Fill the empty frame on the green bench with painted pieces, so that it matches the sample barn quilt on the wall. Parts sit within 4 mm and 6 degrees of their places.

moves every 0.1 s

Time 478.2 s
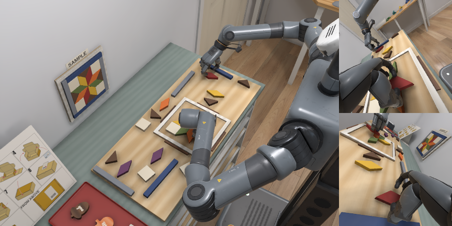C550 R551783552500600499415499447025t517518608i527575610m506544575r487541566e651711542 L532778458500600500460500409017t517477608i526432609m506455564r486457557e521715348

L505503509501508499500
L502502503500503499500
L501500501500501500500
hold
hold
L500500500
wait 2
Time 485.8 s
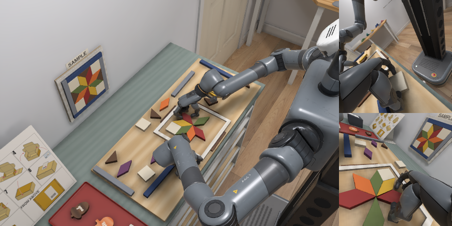C550 R518785480500598482400500497021t517520608i526572610m506543569r487541561e626739527 L519786415500600500423500436029t517485610i527423610m506456572r487459564e530701330

R500497500m500500506r500499505 L500499500m500500497r500500497
R500492500m500501504r500499505 L500496500
R497489503501501500500t500496500i500503500 L500492501m500500498r500499498
R491488508502503500500 L500488501t500497498i500503498
R483490515504506499500m500500501 L501484504500499500500t501496498i500504498
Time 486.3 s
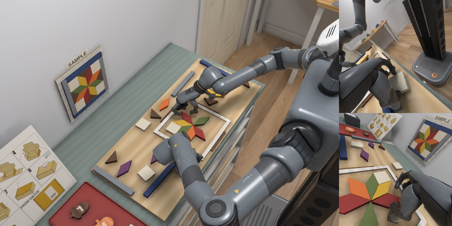C550 R516780483500599484400500500025t517518608i526574609m506544574r487540566e625738527 L519782416500600500423500436027t517484609i527424609m506456569r487459561e530699329

R475493522505509499500e479493498 L503482511500496500500m500500498r500500499
R468497528507512499500e474492495 L507483522500492499500t501493498i500507498r500500498
R463501533509514499500e470494491 L510488533500488499500t500492498m500500498r500499498
R464505532508514499500e471496488 L513495542500485500500i499508498m500499498r500499498
R470507527507511500500 L515500547500482501500m500499498r500499498
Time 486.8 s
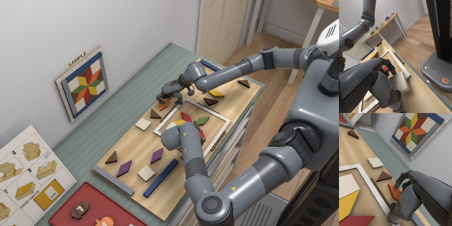C550 R499780499500600496403501522026t517517608i527575609m506544575r487540566e611735524 L524776431500600499438499422027t517484608i527424609m506456566r487458558e527700332

R479508519506508501500 L516503546501483500500
R488507511504505501500 L515505539501485500500
R494505505 L510505528501489501500
R498502502501501500500 L506504517501494501500
L503503508501497500500m500500499
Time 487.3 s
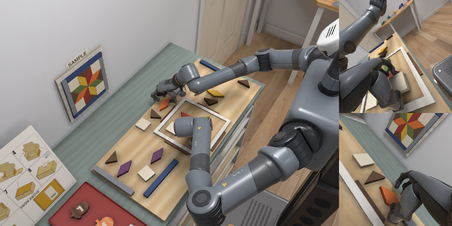C550 R494783504500600501404500528026t517517608i527575609m506544575r487540566e605734521 L529778447500600500455500411027t516484608i527424609m506455565r486457557e524709341

L501501503
hold
L500500500
hold
R500500500
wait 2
L500501499
R500500500 L500504498501499499500
